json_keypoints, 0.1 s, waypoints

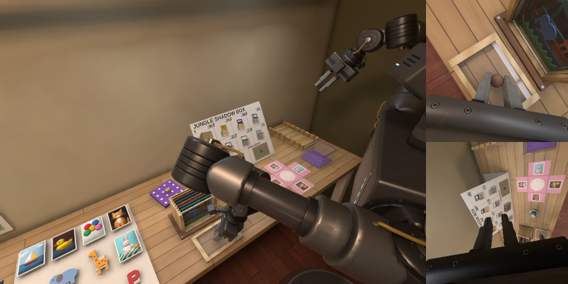R 341 -361 412, 57 8 -82, -79 33 -52, 18. L 480 217 27, 44 19 -88, 40 -92 0, 22. Base. Camera 202 577 721, 50 -67 -55, -82 -57 -5
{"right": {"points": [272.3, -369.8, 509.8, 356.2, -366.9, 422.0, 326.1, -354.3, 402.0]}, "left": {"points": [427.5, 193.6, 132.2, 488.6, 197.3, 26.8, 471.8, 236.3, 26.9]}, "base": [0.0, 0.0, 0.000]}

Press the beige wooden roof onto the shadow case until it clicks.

{"right": {"points": [272.3, -369.7, 509.9, 356.2, -366.7, 422.0, 326.1, -354.2, 402.0]}, "left": {"points": [427.4, 194.2, 133.1, 484.5, 207.2, 27.8, 476.4, 225.7, 27.6]}}
